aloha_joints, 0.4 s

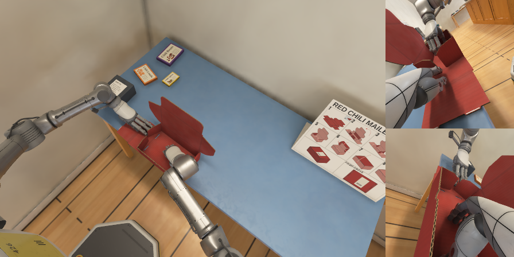R joints 50 35 -68 103 54 -52 7, 596 -1 820, 1 -3 -100, 39 92 -2, 76, tips 11 6 134, 25 97 135, 6 99 136, -11 97 131. L joints 30 43 -24 83 89 -75 -64, 626 293 792, 1 -11 -99, -13 99 -11, 40, tips 30 -104 101, 28 -155 105, 5 -165 110, -19 -157 105. Torso joints 750. Base. Camera 367 -247 1828, 38 25 -89, 60 -80 3
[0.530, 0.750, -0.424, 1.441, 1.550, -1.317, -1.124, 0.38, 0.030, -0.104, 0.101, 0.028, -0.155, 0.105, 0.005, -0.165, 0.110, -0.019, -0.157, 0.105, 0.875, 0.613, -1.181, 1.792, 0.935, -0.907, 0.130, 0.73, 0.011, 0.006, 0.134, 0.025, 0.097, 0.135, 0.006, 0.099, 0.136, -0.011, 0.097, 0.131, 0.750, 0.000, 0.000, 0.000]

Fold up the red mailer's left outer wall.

[0.633, 0.659, -0.496, 1.368, 1.542, -1.375, -1.195, 0.39, 0.031, -0.104, 0.101, 0.028, -0.155, 0.105, 0.005, -0.165, 0.110, -0.019, -0.157, 0.105, 0.885, 0.603, -1.201, 1.770, 0.963, -0.933, 0.120, 0.68, 0.011, 0.006, 0.134, 0.025, 0.097, 0.135, 0.008, 0.089, 0.137, -0.011, 0.097, 0.131, 0.749, 0.000, 0.000, 0.000]
